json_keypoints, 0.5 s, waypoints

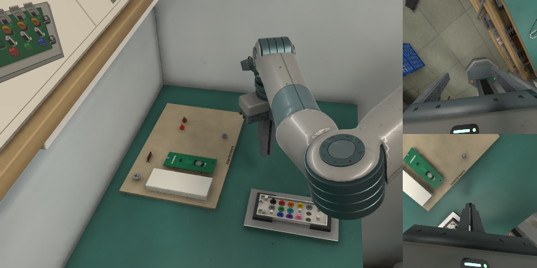R 268 -591 74, -1 -1 -100, -89 45 0, 5. L 414 156 324, 0 0 -100, 0 -100 0, 128. Base. Camera 921 -188 785, -55 -52 -65, -65 76 -5
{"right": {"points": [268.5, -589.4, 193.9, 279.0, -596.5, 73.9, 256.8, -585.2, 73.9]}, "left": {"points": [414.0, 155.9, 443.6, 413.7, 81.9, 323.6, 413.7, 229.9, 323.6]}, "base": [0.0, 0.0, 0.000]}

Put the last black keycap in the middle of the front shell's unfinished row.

{"right": {"points": [319.0, -461.4, 192.4, 327.4, -465.3, 72.3, 309.5, -456.3, 72.4]}, "left": {"points": [413.6, 156.0, 443.7, 413.5, 81.8, 323.9, 413.5, 229.8, 323.6]}, "base": [0.1, -0.2, 0.001]}
